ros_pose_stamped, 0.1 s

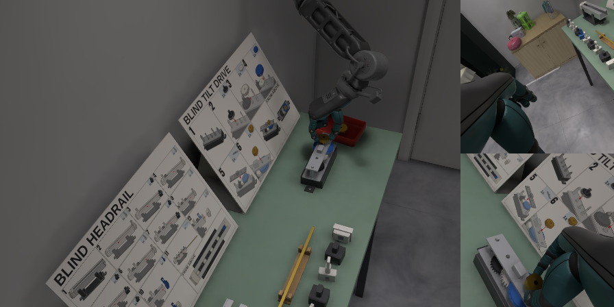R 441 -414 914, 1 1 -100, 31 -95 -1, 13, tips 15 27 124, 15 66 125, 7 45 64, -10 42 57. L 457 -51 1116, 0 0 -100, -100 0 0, 96, tips 15 12 123, 21 -106 124, 4 -106 125, -13 -107 122. Camera 1472 -329 1796, -70 -24 -67, -25 96 -8
right_pose: {position: {x: 0.4409, y: -0.4138, z: 0.9138}, orientation: {x: -0.987, y: -0.158, z: -0.005, w: 0.004}}
right_gripper: {position: 0.0131}
right_thumb: {thumb_x: 0.0153, thumb_y: 0.0271, thumb_z: 0.1244}
right_index: {index_x: 0.0148, index_y: 0.0657, index_z: 0.1254}
right_middle: {middle_x: 0.0067, middle_y: 0.0446, middle_z: 0.0643}
right_ring: {ring_x: -0.0098, ring_y: 0.0423, ring_z: 0.0569}
left_pose: {position: {x: 0.4568, y: -0.0513, z: 1.1157}, orientation: {x: 0.707, y: -0.707, z: 0.000, w: 0.000}}
left_gripper: {position: 0.0960}
left_thumb: {thumb_x: 0.0151, thumb_y: 0.0120, thumb_z: 0.1231}
left_index: {index_x: 0.0211, index_y: -0.1057, index_z: 0.1242}
left_middle: {middle_x: 0.0040, middle_y: -0.1062, middle_z: 0.1253}
left_ring: {ring_x: -0.0125, ring_y: -0.1069, ring_z: 0.1216}

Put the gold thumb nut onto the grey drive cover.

right_pose: {position: {x: 0.4409, y: -0.4138, z: 0.9092}, orientation: {x: -0.988, y: -0.151, z: -0.005, w: 0.004}}
right_gripper: {position: 0.0000}
right_thumb: {thumb_x: 0.0153, thumb_y: 0.0326, thumb_z: 0.1232}
right_index: {index_x: 0.0155, index_y: 0.0598, index_z: 0.1241}
right_middle: {middle_x: 0.0066, middle_y: 0.0447, middle_z: 0.0640}
right_ring: {ring_x: -0.0099, ring_y: 0.0423, ring_z: 0.0570}
left_pose: {position: {x: 0.4569, y: -0.0515, z: 1.1157}, orientation: {x: 0.707, y: -0.707, z: 0.000, w: 0.000}}
